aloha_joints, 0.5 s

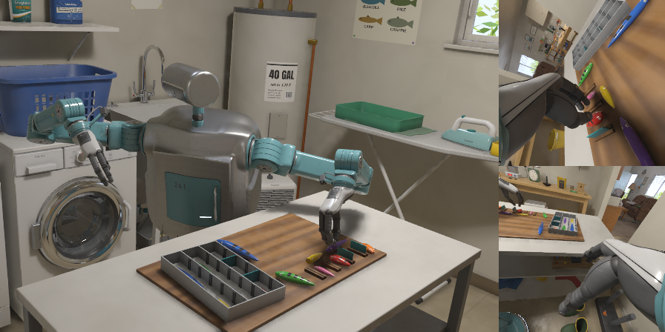R joints 108 71 -61 126 111 -68 39, 438 -171 151, -24 41 -88, 87 50 0, 96, tips 15 -12 123, 21 106 124, 4 106 125. L joints 150 107 -107 118 84 -74 -13, 458 501 75, 16 21 -96, -93 35 -8, 13, tips 15 -33 124, 24 -60 125, 6 -60 125. Torso joints 136. Base. Camera 1762 556 674, -93 -21 -31, -25 97 7
[2.626, 1.874, -1.867, 2.058, 1.469, -1.287, -0.227, 0.13, 0.015, -0.033, 0.124, 0.024, -0.060, 0.125, 0.006, -0.060, 0.125, 1.888, 1.237, -1.060, 2.205, 1.937, -1.194, 0.685, 1.00, 0.015, -0.012, 0.123, 0.021, 0.106, 0.124, 0.004, 0.106, 0.125, 0.136, 0.000, 0.000, 0.000]

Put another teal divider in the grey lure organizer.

[2.551, 1.914, -1.758, 1.903, 1.672, -1.325, -0.610, 0.13, 0.015, -0.033, 0.124, 0.024, -0.060, 0.125, 0.006, -0.061, 0.125, 1.895, 1.236, -1.056, 2.204, 1.940, -1.201, 0.688, 1.00, 0.015, -0.012, 0.123, 0.021, 0.106, 0.124, 0.004, 0.106, 0.125, 0.134, 0.000, 0.000, 0.000]
